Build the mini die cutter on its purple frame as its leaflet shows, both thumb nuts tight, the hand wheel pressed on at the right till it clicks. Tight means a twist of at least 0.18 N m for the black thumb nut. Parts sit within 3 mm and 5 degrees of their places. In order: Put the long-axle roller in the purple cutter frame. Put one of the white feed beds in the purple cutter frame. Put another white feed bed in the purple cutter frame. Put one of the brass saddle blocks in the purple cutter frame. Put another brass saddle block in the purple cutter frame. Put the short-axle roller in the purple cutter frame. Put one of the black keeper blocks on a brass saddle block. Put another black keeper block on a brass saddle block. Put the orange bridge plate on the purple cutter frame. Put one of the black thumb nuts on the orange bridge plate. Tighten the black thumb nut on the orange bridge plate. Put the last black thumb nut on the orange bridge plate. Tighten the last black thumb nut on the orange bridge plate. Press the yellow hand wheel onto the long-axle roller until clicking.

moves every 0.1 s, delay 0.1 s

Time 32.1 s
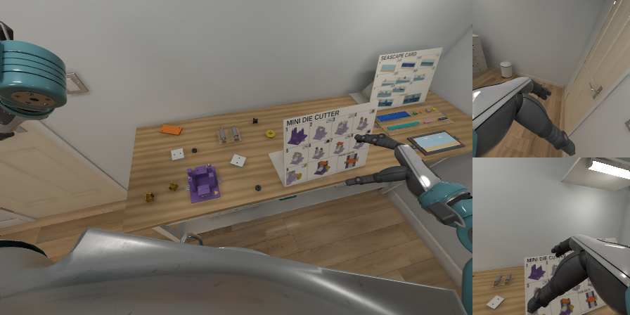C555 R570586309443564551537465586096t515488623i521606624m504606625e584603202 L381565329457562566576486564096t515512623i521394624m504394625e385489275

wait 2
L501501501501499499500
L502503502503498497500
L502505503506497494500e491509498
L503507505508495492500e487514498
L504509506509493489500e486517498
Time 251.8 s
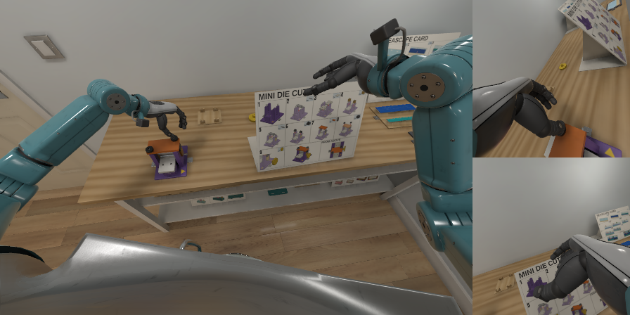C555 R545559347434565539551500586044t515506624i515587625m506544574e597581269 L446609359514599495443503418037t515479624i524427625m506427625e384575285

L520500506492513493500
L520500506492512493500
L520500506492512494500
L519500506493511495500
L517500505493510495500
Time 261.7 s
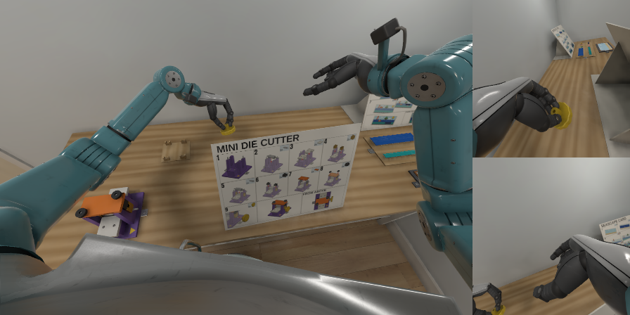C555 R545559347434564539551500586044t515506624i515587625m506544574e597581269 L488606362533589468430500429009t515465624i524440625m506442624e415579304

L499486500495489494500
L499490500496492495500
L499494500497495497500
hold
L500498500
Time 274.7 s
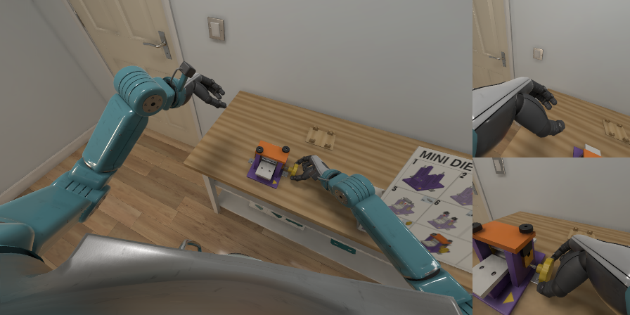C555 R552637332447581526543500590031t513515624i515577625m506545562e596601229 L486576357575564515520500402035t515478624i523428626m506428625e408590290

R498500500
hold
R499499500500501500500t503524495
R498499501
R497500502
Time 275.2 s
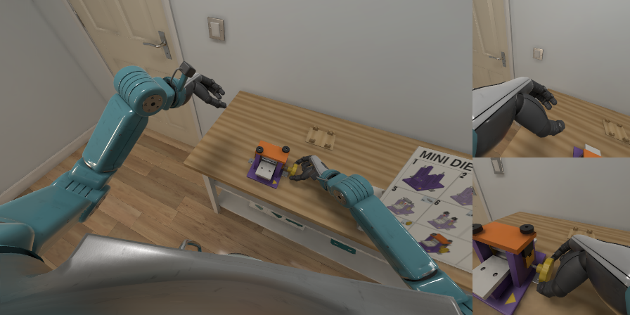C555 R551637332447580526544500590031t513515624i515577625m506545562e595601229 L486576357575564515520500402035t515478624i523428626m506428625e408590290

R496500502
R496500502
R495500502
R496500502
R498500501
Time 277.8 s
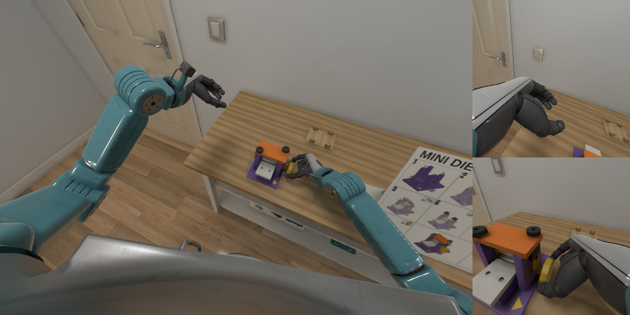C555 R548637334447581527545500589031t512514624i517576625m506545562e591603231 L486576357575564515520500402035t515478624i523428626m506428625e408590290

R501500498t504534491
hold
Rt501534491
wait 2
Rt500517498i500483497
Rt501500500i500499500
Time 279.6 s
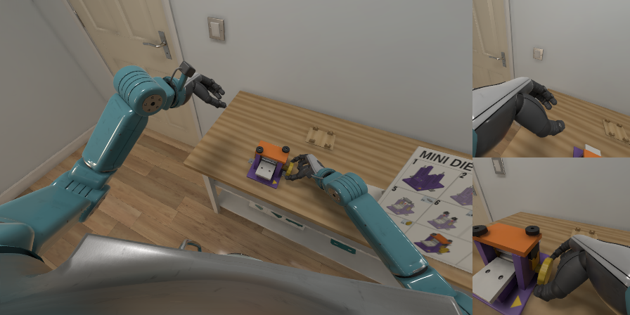C555 R549637333447580527544500590041t515508624i515585626m506543573e592603231 L486576357575564515520500402035t515478624i523428626m506428625e408590290

hold
R506490497t500494500i500507500
R512480494t500488500i500512500
R518473491501503502500
R520470489503507504500e515491484
R520473487504511506500
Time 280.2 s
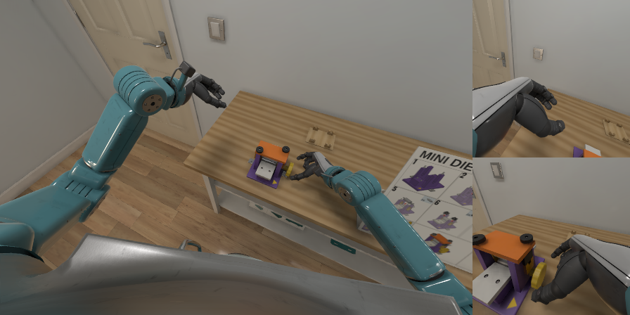C555 R553629331446580528546500589056t515499625i515595626m506543574e596600228 L486576357575564515520500402035t515478624i523428626m506428625e408590290

R518478488504513507500
R517481488504514507500
R516481489505514507500
R514483489505513506500
R512485491504511505500
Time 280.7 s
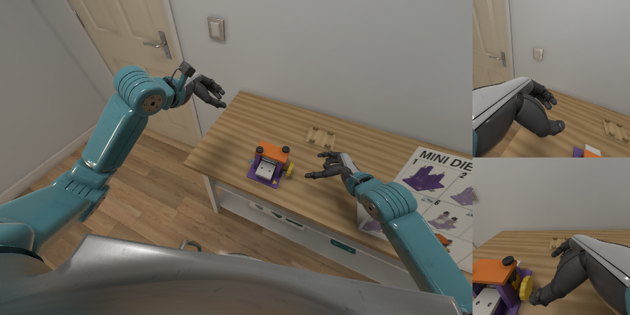C555 R563617325446570547565500576059t515496624i515596626m506543574e596600216 L486576357575564515520500402035t515478624i523428626m506428625e408590290

R509489494503508503500
R506493496502505502500
R503497498
hold
R500500500
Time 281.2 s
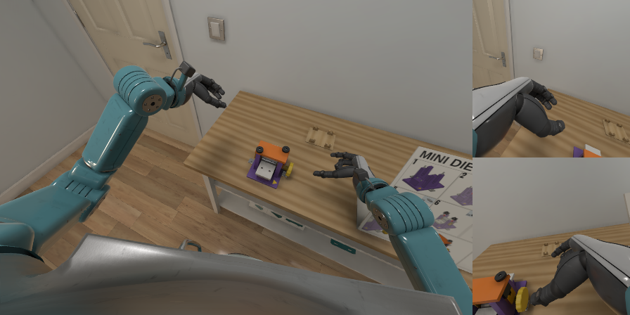C555 R568611322449564557575500567059t515496624i515596626m506543574e592601210 L486576357575564515520500402035t515478624i523428626m506428625e408590290

hold
hold
hold
hold
hold
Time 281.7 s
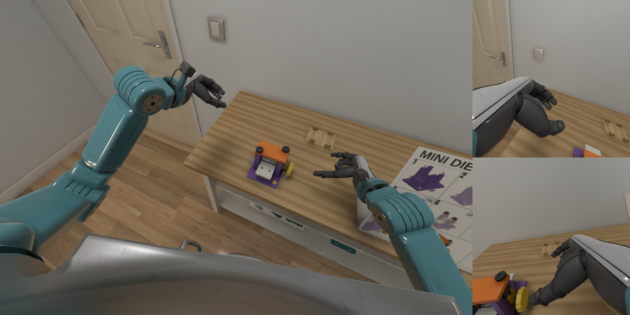C555 R568611322449564557575500567059t515496624i515596626m506543574e592601210 L486576357575564515520500402035t515478624i523428626m506428625e408590290

hold
hold
hold
hold
hold
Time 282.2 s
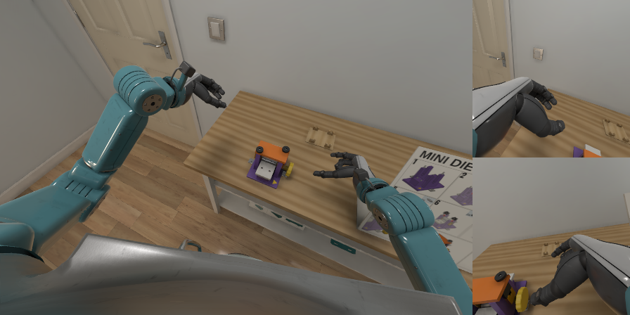C555 R568611322449564557575500567059t515496624i515596626m506543574e592601210 L486576357575564515520500402035t515478624i523428626m506428625e408590290

done
